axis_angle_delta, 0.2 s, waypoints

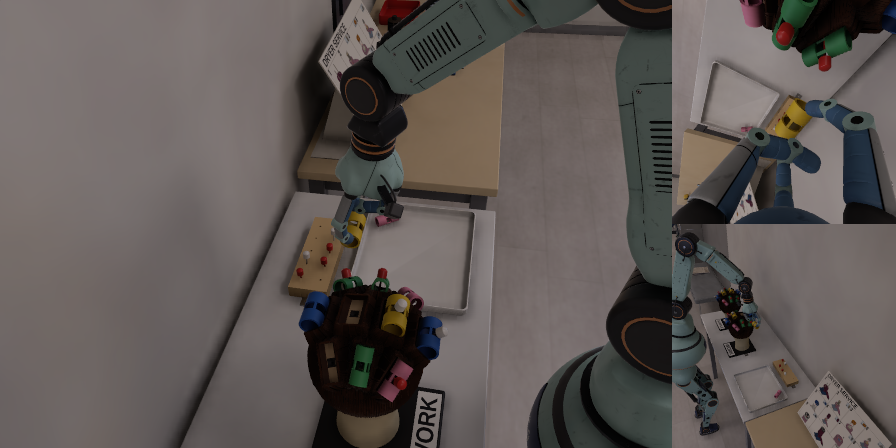R 371 -187 266, 12 -9 -99, 99 2 12, 51, tips 0 29 102, 31 18 147, -31 17 147. Base. Camera 223 491 867, 21 -73 -65, -97 -23 -5

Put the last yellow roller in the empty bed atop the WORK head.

position: 0.4 4.9 2.0; rotation: 0.00 -1.00 0.00 0.7; gripper: 3.6; thumb: 0.0 0.0 0.0; index: -0.5 0.0 -0.1; middle: 0.5 -0.1 -0.1
base: 0.0 0.0 0.0
